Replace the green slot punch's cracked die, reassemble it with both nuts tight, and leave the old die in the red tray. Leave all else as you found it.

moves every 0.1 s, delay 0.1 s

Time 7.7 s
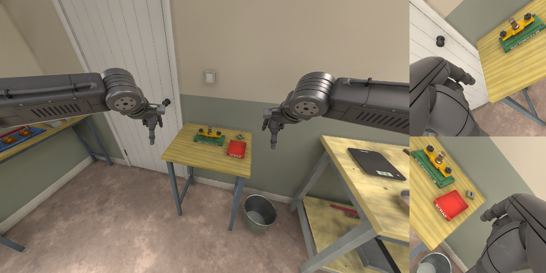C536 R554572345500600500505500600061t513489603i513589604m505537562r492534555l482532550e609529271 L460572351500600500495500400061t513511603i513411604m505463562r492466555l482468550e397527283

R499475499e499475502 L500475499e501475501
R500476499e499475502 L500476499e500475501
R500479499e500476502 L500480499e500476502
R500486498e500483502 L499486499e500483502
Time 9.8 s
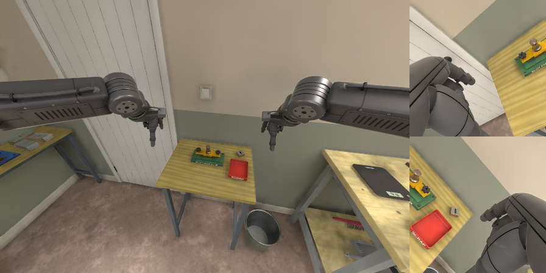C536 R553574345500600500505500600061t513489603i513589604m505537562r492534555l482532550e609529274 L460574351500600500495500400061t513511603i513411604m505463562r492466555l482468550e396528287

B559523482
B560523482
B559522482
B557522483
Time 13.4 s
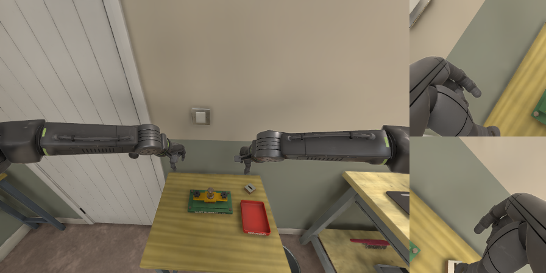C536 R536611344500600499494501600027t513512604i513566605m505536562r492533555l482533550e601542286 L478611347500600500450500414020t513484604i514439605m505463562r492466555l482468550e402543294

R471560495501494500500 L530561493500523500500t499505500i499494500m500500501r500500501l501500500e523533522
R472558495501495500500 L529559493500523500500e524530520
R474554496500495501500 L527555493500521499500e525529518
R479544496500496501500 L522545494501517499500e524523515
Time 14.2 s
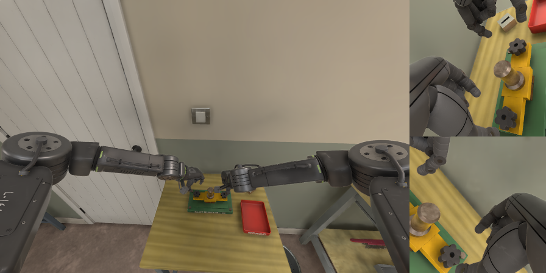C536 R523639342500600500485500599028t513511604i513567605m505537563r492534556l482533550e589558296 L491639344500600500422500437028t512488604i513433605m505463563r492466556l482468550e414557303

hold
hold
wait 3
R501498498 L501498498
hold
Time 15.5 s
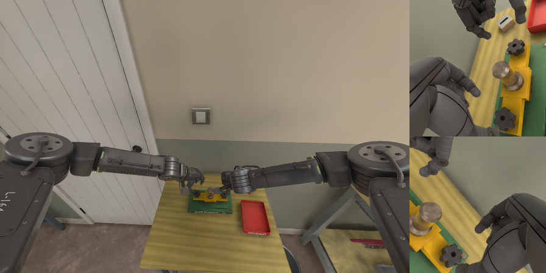C536 R523638342500600500485500599028t513511604i513567605m505537563r492534556l482533550e590558296 L492638344500600500422500437028t512488604i513433605m505463563r492466556l482468550e414556303

R500517499500509500500t500501500i500499500l500499500 L500517499500510500500e507507504
R500522500500512500500t500505500i500495500 L500523499500512500500t500498500i500502500e509512504
R500523500500512500500t500499500i500500501 L500524499500511499500t500496500i500504500m500500499r500500499e505518502
R500522500500510500500i500500501 L500523499500509499500t500499500i500501500e504520501
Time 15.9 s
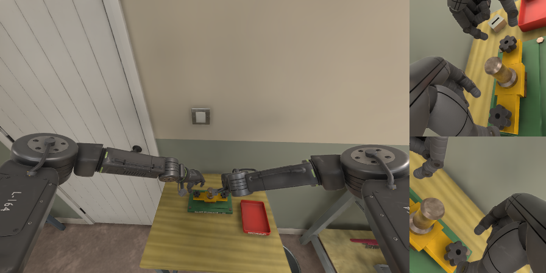C536 R523644342500600500495500600023t513515604i513564605m505537562r492534555l482533550e587564297 L492644344500600500416500446026t513487604i513434605m505463563r492466556l482468550e416560304

R500519499i500501500 L500520498e504518501
R500516499500503500500t500502500i500495499 L500517498500504500500t500498500i500502500e503515500
R500511498500503500500t500505500i500493499 L500511498500503500500t500496500i500504500e504511501
R500506499500504500500 L500505498500504500500e503507501
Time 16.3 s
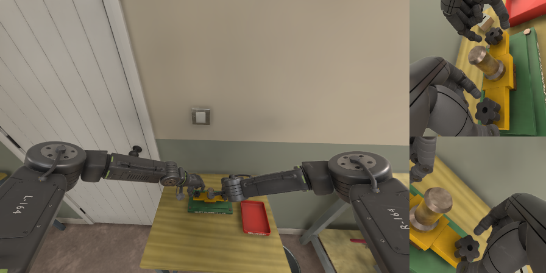C536 R523650342500600500502500600022t513515604i513562605m505537562r492534555l482532550e585568298 L492651344500600500412500452023t513485604i513436605m505463562r492466555l482468550e417565304

Rt500504500i500496500 Lt500496500i500504500e501503500
R500500499t500504500i500496500 Lt500496500i500504500
Rt500504500i500496500
R500499498500498500500t500504500i500501500 L501500498500498500500t500497500i500504500
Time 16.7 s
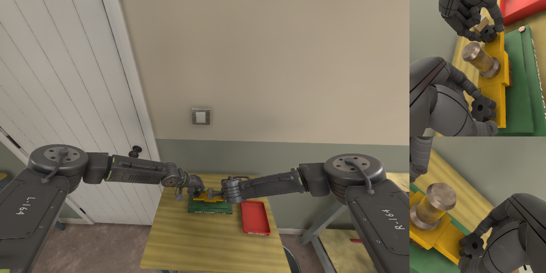C536 R523652342500600500505500600015t513520604i513558605m505537562r492534555l482532550e584569298 L492652344500600500411500455016t513480604i513441605m505463562r492466555l482468550e417566304

R500499498500488500500t500504500 L501500497500488501500t500496500i500499500e496512497
R500499499500475500500t500503499i500495499 L501500497500476501500
R500499499500465500500t500507498i501488497m500500498r500500498l500501498e514487495 L500500498500466500500t500499500i500502500
R501499499500456500500t500505499i501489498m500500497l501500498 L500499500501456500500t501496499i501509499
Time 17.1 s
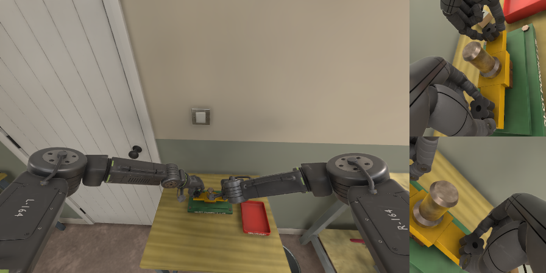C536 R523651342500600499489501599013t513522604i512558605m505537562r492534555l482532550e587566297 L492652343499600499418499442014t512478605i513440605m505463562r492466555l482468550e414571302

R501500498500445500500t500504499i501493499r500500497e511481496 L500498501501444500500t502491497i502514497m500500497r500500497l500500498
R501499498500446501500t500505499i501493499m500500497l501500498e506481498 L499498501502445500500t502488497i502515496
R501499499501462501500t501506499i502491498r500500498 L499498501502460499500t501487497i501515496l501500498
R500498500t501507498i502489497m500500497r500500498l500500498 Lm500500497r500500498l501500498
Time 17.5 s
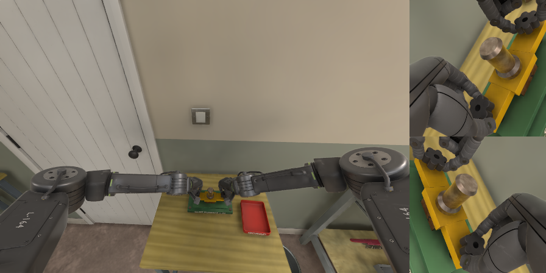C536 R523651342501600499438502579012t512523604i512558605m505537558r492534552l483533548e589561296 L492652343500600499461499408013t514478604i514442605m505463559r492466553l482467548e415582300

Rt501508498i502487497r500500498l500500498 Lt500489497i501512497r500500498
Rt500507498i501489497m500500497r500500498 Lt500487497m500500497r500500498l500500498
Rt499503499i501493498r500501498l500501498 Lt500487496i502513496m500500497r500500498l500500498
Ri501495499 Lt499489497i501511497m500500498
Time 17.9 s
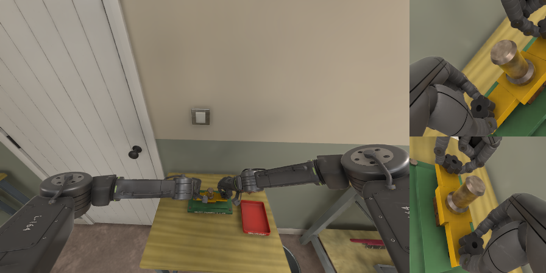C536 R523652342500600500430500572012t513522604i513556605m505537555r492533550l482533545e589560296 L492652343501600500472500404012t514478604i513443605m505463556r492466551l483467546e416583299

R501499498t500502500i500498500m500500501r500500501l501500500 L500498498t500496499i500504499m500500501r500499500l501500500
R501499497t500501500i500501500l500499501 L500498497t500501500i500499500r500500501l500500501
R501499495t500499500i500501500 L498498496t500502500i500499500
R501499492500501500500t500498500i500501500 L495499495t500503500i500499500l500500501
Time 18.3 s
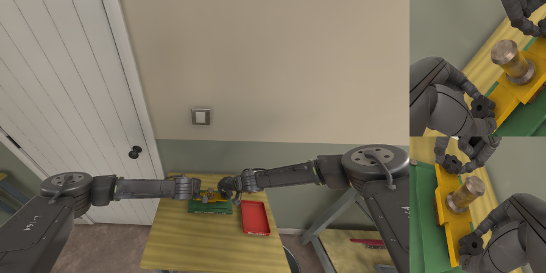C536 R523652342500600500431500572013t513522604i513558606m505537555r492534550l482533545e590561296 L492652343501600500472500404014t514478604i513441605m505463556r492466551l483467546e416583299

R500499486500502500500t500497500i500501500 L489499493500502500500t500503500i500499500
R500499480500503500500t500495500i500504500m500500501l500500501 L484499490500503500500t500506500i500496500m500500501r500500501
R504499476500504500500t500494500i501503499m500500504r500500502l500500502 L482499485500505500500t500506500i500496499m500500503r500500502l500500501
R509499476500505500500i501501499m500500505l500500502 L484499481500505500500t499505500m500500504
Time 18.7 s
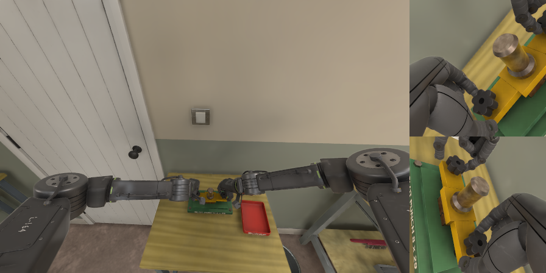C536 R523651338500600500432500573021t513518604i512566606m505537556r492534551l482533546e594563293 L488652341501600500470500405022t514483604i513434606m505463557r492467551l482467546e411583297

R516499483500506500500i501498499m500500505l500500502 L492499478500505500500m500500504l500500501
R520499491500506500500t500498500i500496499r500500502l500500502 L501499478500505500500r500500502l500500501e494498497
R521500502500506500500i499495499 L511500481500506500500i501504500m500500502l500500501
R519500512500506500500m500500501r500500502 L518500488500506501500i502504500l500500501
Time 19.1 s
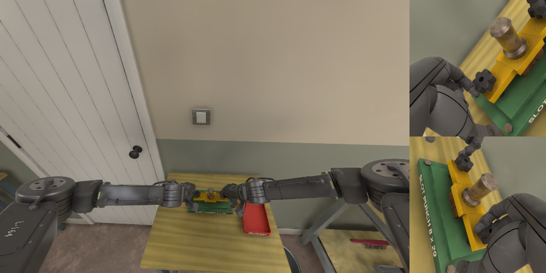C536 R528651333500600500437500577024t513514604i514566605m505537562r492533553l482533548e600565289 L486652336501600500465501406026t513486604i511433605m505463561r492467553l482468548e408582296

R510500519500506500500i498499500r500500502l501500501 L521500498500506501500i502502501r499500501l500500502
R500500522500506500500i498502501 L520500508500506500500r499500501
R488500519500506500500 L513500516500506500500
R480500512500506500500i499506501 L505499520500506500500
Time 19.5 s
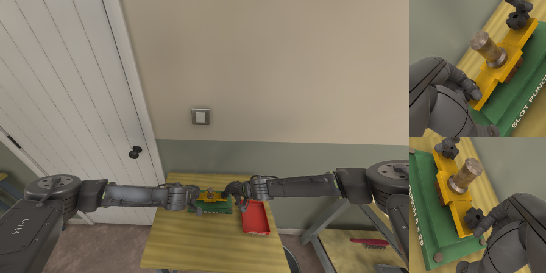C536 R530651339500600500442500581021t513514604i513559604m505536562r492533555l482533550e598565291 L491652335500600500459500409023t513486604i514438605m505463562r491467555l482468549e412582298

R476499502500506500500i500508501 L495499520500505500500i499496500
R476499492500505500500i500506501 L486499517500505500500
R482498482500505500500 L479499510500505500500i498496500
R490498477500505500500e501508498 L475499501500505500500
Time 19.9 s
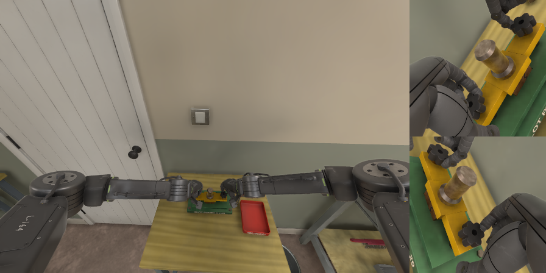C536 R524651339500600500447500585026t513514604i511569605m505537562r492533555l483533550e594568292 L491652341500600500453500412026t513486604i514432605m505463562r491467555l482468550e411580298

R502499477500506500500i502496500e508505494 L478499491500505500500i498502500
R512499481500506500500i502494500 L484499483500505500500i499504500e483494491
R519500489500506500500i501492500 L494499479500505500500i500505500e489496494
R522500499500506500500i500491499 L504499479500505500500i501506500
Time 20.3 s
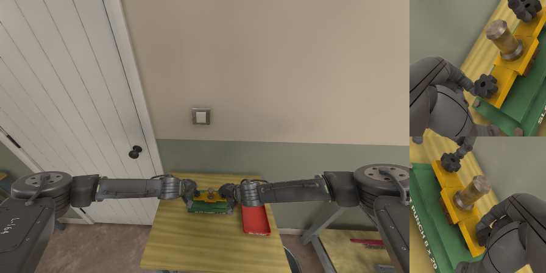C536 R524651333500600500452500588027t513514604i515571606m505537562r492533555l483533550e599569289 L485651339500600500448500414027t513486604i511431605m505463562r491467555l482468550e406578295

R520500510500506500500i498493499 L513499484500506500500i501505500
R513500518500506500500 L520499491500506500500i502503500
R502500521500506500500i498502500 L521500501500506500500
R491500520500506500500 L518500510500505500500
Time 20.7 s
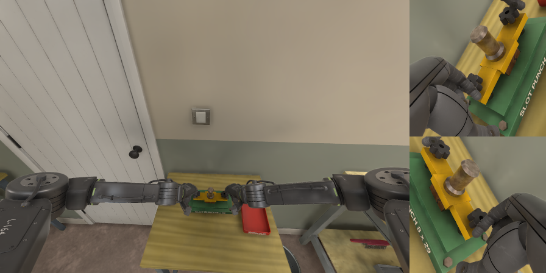C536 R529651336500600500458500591021t513513604i514558605m505537562r492533555l483533550e599569289 L488651335500600500443500418023t513486604i512438605m505464562r491467555l482468550e407579297

R482500513500505500500i499507501 L510500517500505500500i500498500
R476499504500505500500i499509501 L502499521500505500500i500496500
R476499493500505500500i500507501 L491499520500505500500i499495500
R479499484500505499500 L483499516500505500500i499495500
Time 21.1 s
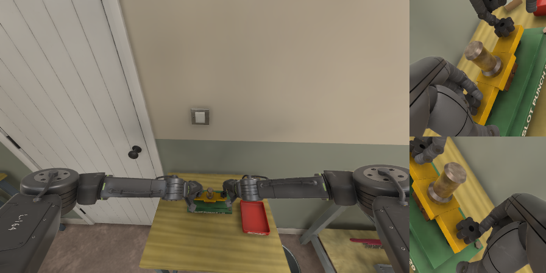C536 R525651340500600499464500593025t513514604i511566605m505537562r492533555l483533550e593571292 L491651339500600500438500421024t513486604i514437605m505463562r491467555l482468550e410577299

R488498478500505500500e496506501 L478499507500505500500i498498500
R498499476500505500500i502496500e503504497 L476499498500505500500
R509499479500506500500i502494500e510502493 L480499488500505500500i499503500
R518499486500506500500i501491499e513501491 L487498482500505500500i500505500
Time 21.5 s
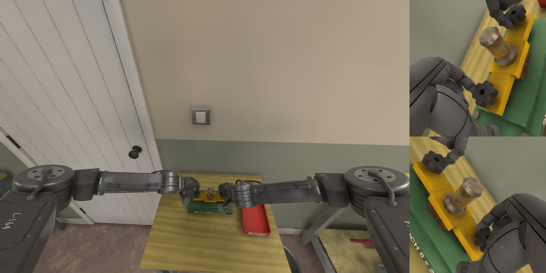C536 R522651334500600500469500595028t513514604i513572606m505537562r492533555l483533550e595573291 L485651342500600500434500425027t513486604i512430605m505463562r491467555l482468550e407575297

R522499497500506500500i499491499e512499492 L498499479500506500500i501506500
R521500507500506500500i499494499e508498495 L507499480500506500500i501506500e499498500
R514500516500506500500i498498500e499498501 L516500486500506500500i502504500
R505500521500506500500i498502500 L520500494500506500500
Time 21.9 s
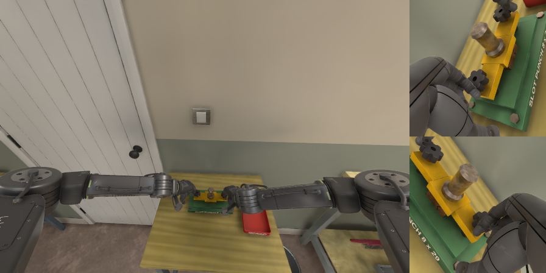C536 R527650333500600500475500597022t513513604i514559604m505537562r492533555l483533550e598572290 L484651337500600500429500429024t513487604i512436605m505464562r491467555l482468550e405574296

R494500521500506500500i498505501 L520500504500506500500
R484500516500506500500i499508501 L517500512500506500500i500498500
R477499507500505500500i499510501 L509500518500505500500i500496500
R472499497500505500500i500508500 L499499521500505500500
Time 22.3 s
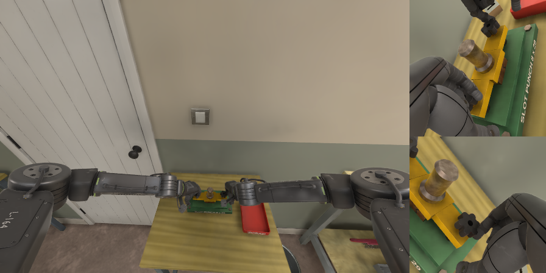C536 R526651340500600500483500598023t513514604i511563605m505537562r492533555l483533550e592573293 L490651338500600500425500434023t513486604i514439605m505463562r491467555l482468550e409573300

R478498486501505500500i501503500 L488498519500505500500i499495500
R486499479501505500500 L481498514500505500500
R497499476500505500500i502497500e500504499 L478498505500505500500i498501500
R507499478500506500500i501494500e506501496 L477499496500505500500i499504500
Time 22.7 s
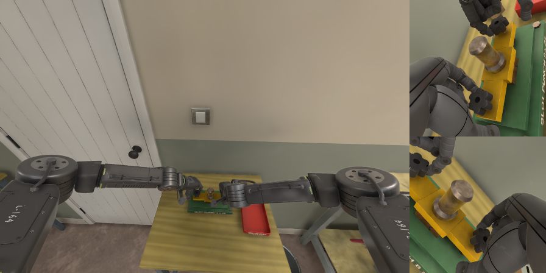C536 R520650336500600500488500599028t513514604i512572605m505537562r492533555l483533550e590575293 L488651343500600500421500439027t513486604i513430605m505463562r491467555l482468550e410568300

R516499485500506500500i500491500 L483499487500505500500i500505500
R521499494500506499500i499490500 L490499480500505500500i501507500
R522500505500506499500i498494500 L502499479500505500500i501507500
R517500515500506500500i498498500 L511499480500506500500
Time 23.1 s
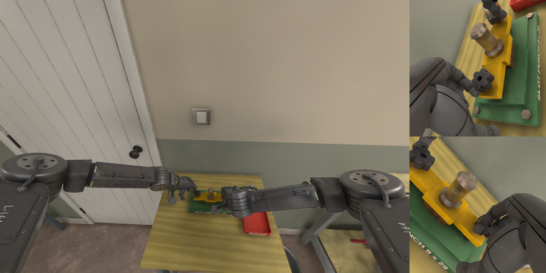C536 R524650332500600500494500600023t513513604i514562605m505537562r492533555l483533550e594575291 L482651340501600500418500443025t513487604i511434605m505463562r491467555l482468550e407567298

R507500520500506500500i498501500 L517500488500506500500i501502500
R497500522500506500500i498505500 L521500496500506500500
R486500517500506500500i499507501 L519500506500505500500i501498501e522492514
R478500512500505500500i499511501 L515500515500505500500i501497501e526487516
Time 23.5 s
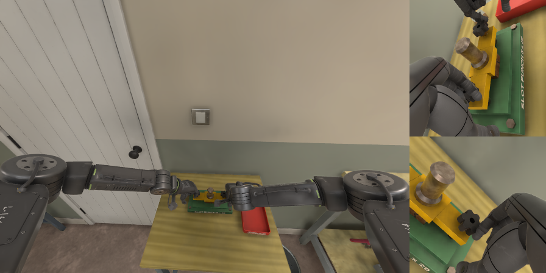C536 R526650338500600500501500600020t513514604i512557604m505537562r492533555l483533550e591576293 L487651337500600500414500449023t513486604i513439605m505464562r491467555l482468550e409567301

R483500510i500507501 L505500520500505500500i500495501e522487513
R493499510500502500500 L498499522500505500500e516493509
R500499508 L500498516i499497500
Ri501498500 L506499508i498501499
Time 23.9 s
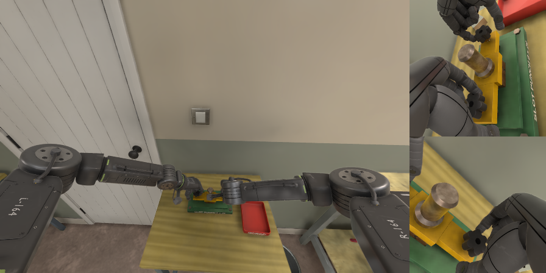C536 R522650341500600500505500600026t513514604i512568606m505537562r492533555l483533550e587576295 L489651342500600499411500454026t513486604i514432606m505463562r491467555l482468550e415564304

R502499501i501497499 L509498502
Re499496501 Li499501499
Li500501500
hold
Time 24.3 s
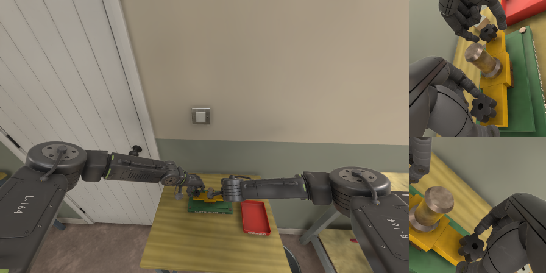C536 R523650342500600500505500600024t513513604i513565605m505537562r492533555l483533550e587575295 L491650344500600499411500454025t513486604i512434605m505463562r491467555l482468550e417564304

L500500498i500501500
hold
hold
R500500499500505500500 L500499498501502500500t500498500i500502500
R500500499500510500500t500502500i500498500 L500499498501503500500t500495500i500505500
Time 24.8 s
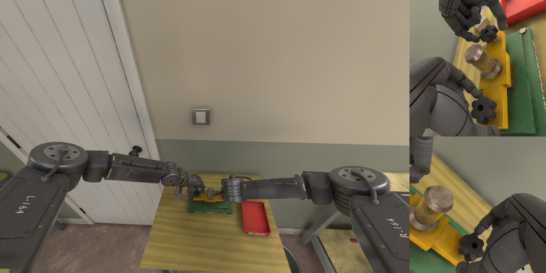C536 R523650342500600500505500600024t513513604i513565605m505537562r492533555l483533550e587575295 L492651344500600500411500454025t513486604i512435605m505463562r491467555l482468550e417564304

R500500499500513500500t500505500i500496500 L500499499500503500500
R499499499500513500500t500504500 L500500499500502500500t500496500i500505500
R499499499500509500500t500504500i500496500 Lt500496500i500504500
R500499499t500503500i500497500 Li500504500
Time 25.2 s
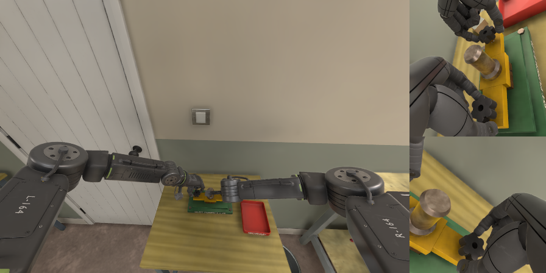C536 R523651342500600500518500598019t513517604i513561605m505537562r492533555l483533550e585577296 L492651344500600500410500457017t513482604i512440605m505463562r491467555l482468550e417564304

Rt500503500i500496500 Lt500496500i500505500
R500500499500499500500t500503500 L500499498500498500500t500496500i500499500
R500500499500490500500t500503500i500497500 L500500497500489501500t500496500i500499500e495507497
R500500499500479500500t500504500i500501500 L500500497500478501500t500498499i501505499
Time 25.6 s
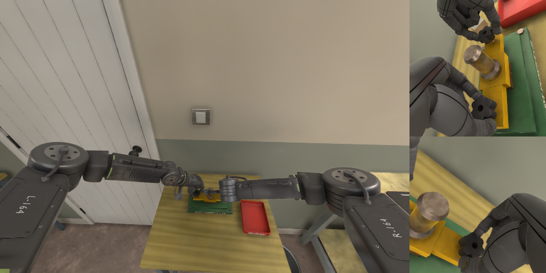C536 R523651342500600500520500598014t513520604i513558605m505537562r492533555l483533550e585577296 L492651344500600500410500456014t513478605i512441605m505463562r491467555l482468550e417564304

R500499499500471500500e516488495 L501500498500469500500t500494499i501511498m500500498r500499499l500499499
R500499499500465500500i501497500 L501499500501463500500t502490497i502516496m500500497r500500497l501500498
R501499499500455500500t500507498i501490498m500500498r500501498l500501499 L500499500501452500500t502488497i502516496
R501499498500445500500t500512497i502485497m500500497r500500497l500500498e515472497 L499498500501441500500t503488497m500500497r500500498l501499498
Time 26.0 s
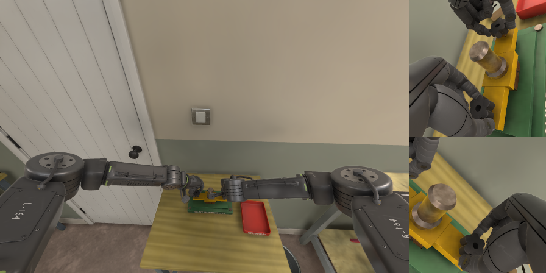C536 R523651342500600499489501599014t513521605i513559605m505537562r492533555l483533550e590573294 L492651343499600499429499430012t512477604i513443605m505463560r491466554l482467548e413574301

R501500498500442501500 L499498500502438499500i502514496m500500497r500500498l501500498e517532499
R500500497500444501500t500512497m500500497r500500498l500500498 L499498500502440499500t502489497r500500498e526522505
R500498498500452502500i501486496m500500497r500500498l501500498e471448518 L500498499502449500500m500500497r500500498l500500498e531510510
R501496500501469501500r500500498 L500496499501466500500e525500510
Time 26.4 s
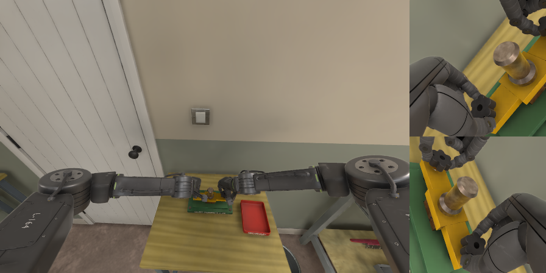C536 R522651342501600499433502574011t511523604i513558605m505537559r492534552l482533547e589560296 L491651344501600499486499401011t513477604i513443605m505463557r491467551l483467546e419583301

R501494502t505511497m500500497r500500498l500500498 L500495499501482501500m500500498r500500498l500500498e516494508
Lm500500498r500499498l500499498e507493505
Rt502512497m500500498r499500498l500500498
Ri502488497m500500498r499500498l500501498
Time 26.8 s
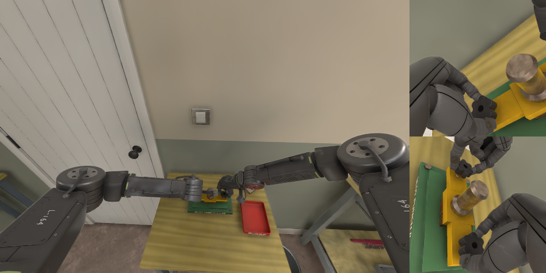C536 R523650342500600500419500559011t514522604i512556605m506537555r492534550l482533545e585554297 L492650343500600500509500400012t513478604i513444605m505463554r492466549l482466544e423581303

L500496498500500500500m500499499r500499499l500499499
hold
Rt499512497i501490497m500501499r500501499 Lt501489497i502511497m500499499
R499498497t499505499i500496499 L500498498500501500500t500495499i500505499
R499499497500502500500t499500500i500501500m500500501r500500501 L500499498500502500500t500501500i500499500m500501501r500501501l500501501
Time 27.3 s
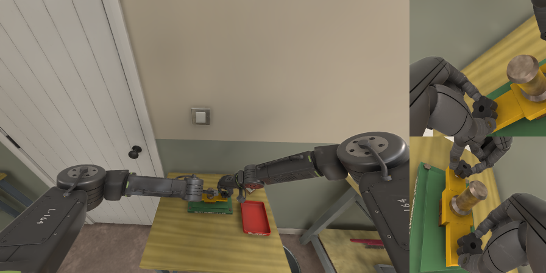C536 R523650342500600500419500559012t514522605i512556605m506537553r491534548l482534543e586554297 L492650343500600500509500400012t513478604i513444605m505462553r492465548l482465543e423581303

R499500497500504500500t500499500m500499501r500499501 L500500498500504500500m500501501
R500501497500506500500t500499500i500502500 L500501499500506500500t500502500i500499500
R500502497500511500500t501498500i500502500 L500501499500511500500t500503500i500499500
R500502498500517500500t501496500i500504500 L500501499500517500500t500504500i500497500
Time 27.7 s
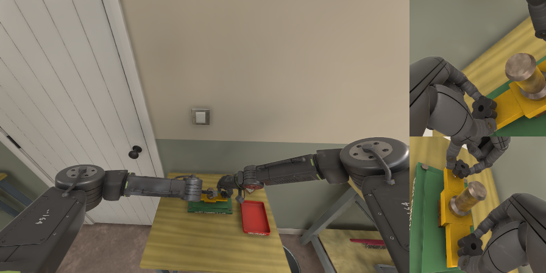C536 R523650342500600499423501564015t514520605i512558605m506537554r492533549l482534543e589559296 L492650344500600500503500400015t513480604i513441605m505463554r492466549l481466544e422581303

R499501498500532500500t500492500i500508500m500500504r500500503l500500502 L500500499500531500500t500507500i500493500m500500504r500500503l501501502e481488496
R500499500500549500500t499494500i500506500m500500505l500499503 L500500499500547500500i501493500m500500505l501502502
R501498500501563500500t498497500m500500505l500499505e497546493 L499500499499560500500i500496500m500500505r500501503l501501504e478470498
R501497501502570500500t499504500i500499500m500500505r500501505l500499505 L499500498499567499500t500498500i500502500m500500506r500500505l500500505
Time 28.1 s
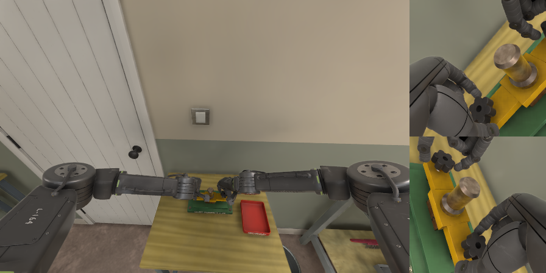C536 R523651342500600498459502591025t513513605i512565605m506536559r492533552l482533546e593573292 L492651344499600499460499408025t513486604i513434606m505463558r492466552l482468546e416576302

R500498501503560500500t499508500i500495500 L498498499500556498500t500494500i500505500r500500504
R499498500502542500500 L498496501501539498500i500505500
R500499499501523499500t500506500i500495500r500500501 L499496502502521498500t500495500i500506500
Rt500506500i500495500 Lt500496500i500506500
